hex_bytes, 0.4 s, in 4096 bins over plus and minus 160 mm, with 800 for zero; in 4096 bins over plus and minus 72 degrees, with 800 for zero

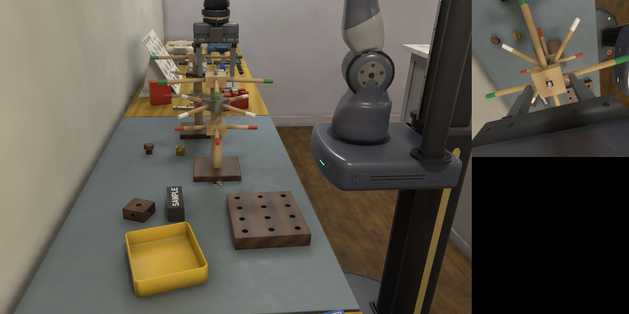R -49 233 1076, 0 100 0, 100 0 7, 71. Base. Camera 1323, 0 40 91, 100 -1 0

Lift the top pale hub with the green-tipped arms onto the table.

80C7F680B8008008005A0800800800
